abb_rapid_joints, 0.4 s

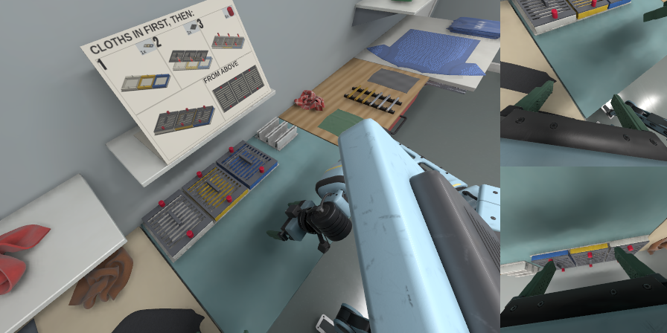R joints 105 38 -88 135 42 -99 -85, 462 -131 162, 66 -4 -75, 5 100 -1, 110. L joints 93 77 -76 136 77 -48 9, 422 213 156, 40 -53 -75, -79 -61 0, 108. Torso joints 434. Base. Camera 300 160 821, 44 -48 -76, -80 -59 -9
T_ROB_R: MoveAbsJ [105.2,37.6,-88.0,134.5,42.0,-98.6,-84.7], vmax, fine, tool0;
T_ROB_R: g_MoveTo 109.8;
T_ROB_L: MoveAbsJ [93.2,76.7,-75.9,135.8,77.4,-48.1,8.6], vmax, fine, tool0;
T_ROB_L: g_MoveTo 108.3;
Set_torso [433.6];
Set_base [0.0,0.0,0.0];

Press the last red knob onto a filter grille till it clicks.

T_ROB_R: MoveAbsJ [105.3,37.6,-88.0,134.9,42.0,-98.8,-84.5], vmax, fine, tool0;
T_ROB_R: g_MoveTo 110.0;
T_ROB_L: MoveAbsJ [93.2,77.0,-75.9,136.2,77.3,-48.1,8.7], vmax, fine, tool0;
Set_base [-9.4,0.0,0.0];
